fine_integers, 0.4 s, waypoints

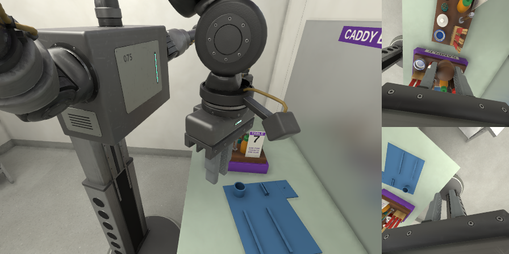R 410 -240 1281, -1 0 -100, -42 -91 0, 18. L 388 520 1133, 0 -1 -100, 97 23 0, 35. Base. Camera 440 -473 1507, -27 81 -51, 95 32 0
40998,-24008,128092,30678,-6757,-157,1800,38827,51970,113341,19452,24578,-130,3548,0,0,0

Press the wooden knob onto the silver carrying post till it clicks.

40999,-24049,128087,30675,-6756,-156,1800,39995,62427,109669,19448,24598,-11,18,3,0,0
